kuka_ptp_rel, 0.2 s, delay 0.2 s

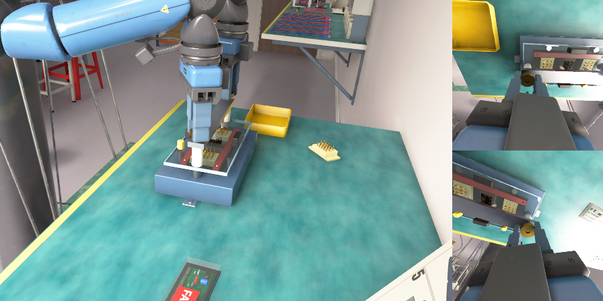R joints -25 -6 112 0 -106 -7, 366 -80 133, 1 0 -100, 54 -84 0, 29. L joints -14 -10 117 0 -107 8, 359 144 134, 0 0 -100, -12 -99 0, 29. Torso joints 822. Base. Camera 565 -693 425, -21 87 -45, 96 26 6

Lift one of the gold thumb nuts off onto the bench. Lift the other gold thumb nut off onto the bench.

R: PTP_REL {A1 0.42, A2 -0.11, A3 0.12, A4 0.30, A5 -0.03, A6 -24.02}
R: GRIP(0.0)
L: PTP_REL {A1 -0.16, A2 0.01, A3 0.01, A4 -0.14, A5 -0.03, A6 23.95}
L: GRIP(0.4)
